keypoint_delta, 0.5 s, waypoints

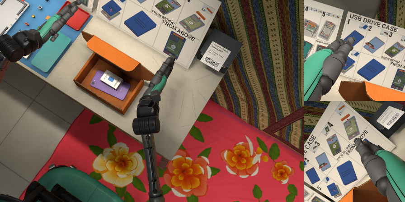R -19 1033 405, -51 18 84, 83 36 43, 29, tips 55 104 74, 27 144 97, 4 154 102, -18 145 97, -40 123 85. L -219 1009 492, 78 63 -4, -8 4 -100, 29, tips 56 -104 74, 27 -143 96, 4 -153 102, -17 -145 97, -40 -123 85. Base. Camera 1237, 1 97 26, 100 -1 0

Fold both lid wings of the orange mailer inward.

R500500500t500500500r500500500 L481549538537427482532452481t500500500m501500500r500501500l500500500
